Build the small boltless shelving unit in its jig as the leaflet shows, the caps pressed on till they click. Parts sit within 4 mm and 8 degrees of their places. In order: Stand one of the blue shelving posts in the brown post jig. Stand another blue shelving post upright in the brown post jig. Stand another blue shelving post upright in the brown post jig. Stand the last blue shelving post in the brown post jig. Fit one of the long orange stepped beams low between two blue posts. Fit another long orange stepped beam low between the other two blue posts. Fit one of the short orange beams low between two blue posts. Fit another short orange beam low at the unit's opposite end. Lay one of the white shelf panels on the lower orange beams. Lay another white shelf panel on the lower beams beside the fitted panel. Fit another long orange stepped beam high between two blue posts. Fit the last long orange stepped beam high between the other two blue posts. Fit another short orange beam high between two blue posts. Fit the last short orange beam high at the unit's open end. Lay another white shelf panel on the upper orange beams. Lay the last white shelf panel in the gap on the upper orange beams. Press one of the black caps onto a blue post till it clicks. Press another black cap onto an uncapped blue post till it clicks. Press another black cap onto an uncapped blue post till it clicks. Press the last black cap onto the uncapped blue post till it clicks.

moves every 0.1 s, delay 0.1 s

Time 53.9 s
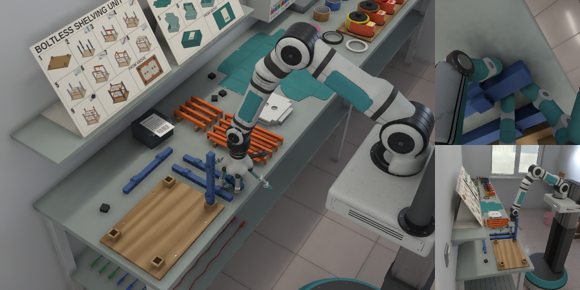C544 R523848562500600500443500418030t500476647i613463629m514519647r487519647l387463629e558691543

R501499500t500505500m497496500r503496500
Rt500505500
Rt500505500m497496500r503496500
Rt500505500m497496500r503495500
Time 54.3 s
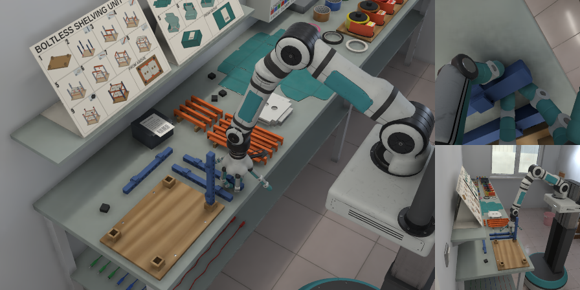C544 R522847562500600500443500418023t500481647i613463629m511516647r489516647l387463629e558691543

Rt500502499m499498499r501498499
Rt500505497i497501503m498496497r502496497l503501503
Ri494502505r503496496l505502505
Rt500507497i494502505m497495498r503495497l506502505
Ri494502505l506502505
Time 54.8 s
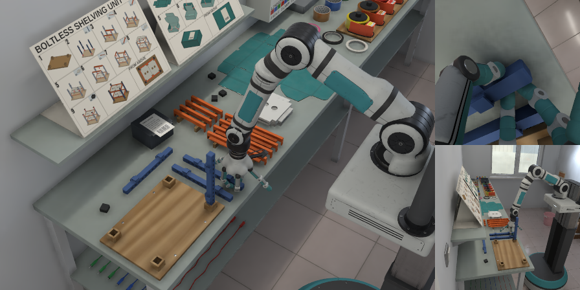C544 R523848562500600500443500418019t500482647i609465632m510514646r490514646l390464632e558691543

Ri494502505l506502505
Ri494502505l506502505
Ri494502504l506502504
R501495500i494502504l506502504
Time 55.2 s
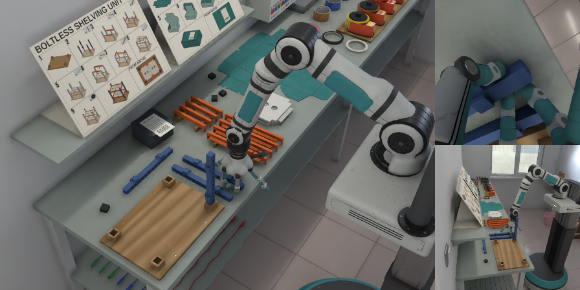C544 R523848562500600500443500418019t500482647i603467638m510514647r490515647l397467637e558691543

R501490501
R500483501i495502503l505502503
R500478501
R498472502
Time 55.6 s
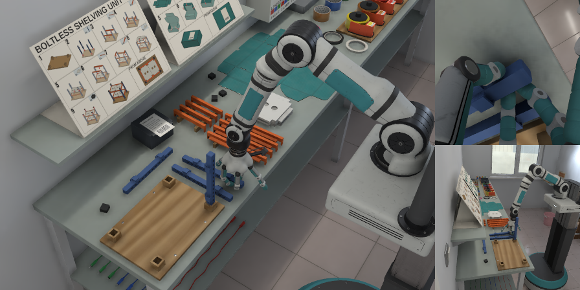C544 R522843563500600500443500418019t500482647i597469641m510514647r491514646l403469641e560686542

R497468504i497501501r501495498l503501501
R495464505
R493461506
R489457509
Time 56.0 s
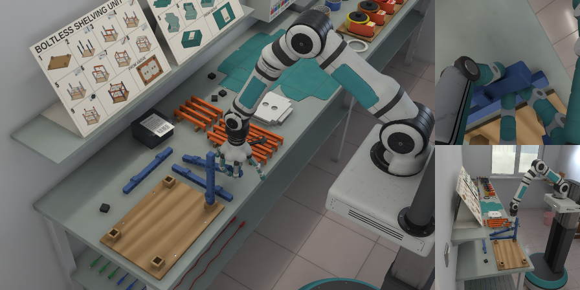C544 R521831564500600500443500418018t500482647i593470643m509514647r491514646l407470643e564679540

R485455512m500495498r500494498
R481455515
R476457518
R472460521
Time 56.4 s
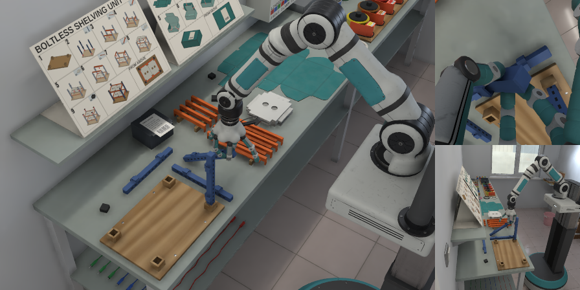C544 R512810569500600500443500418018t500482647i593470643m509513646r490514647l407470643e571670537

R469464523
R466468526t500507496m502496499
R464473527
R464478527
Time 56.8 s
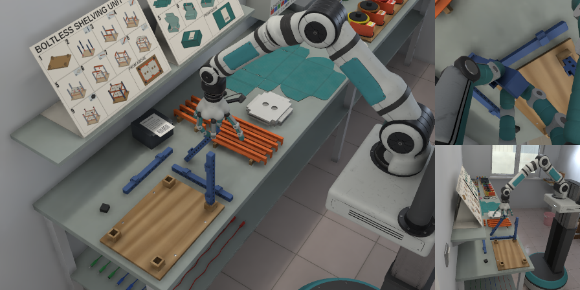C544 R498796580500600500443500418018t500482647i593470643m510513646r490513647l407470643e568673539

R465483526m498496498r501497499
R468488524m495495497r503499499
R472493521
R484496513
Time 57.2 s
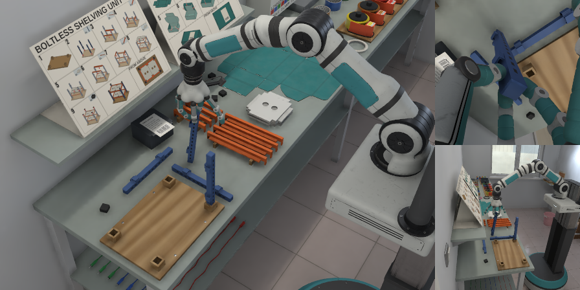C544 R484790589500600500443500418016t500484646i593470643m512514647r490510645l407470643e563682543

hold
hold
hold
R501495500t500506497i502499499m494492495r503498498l498499500
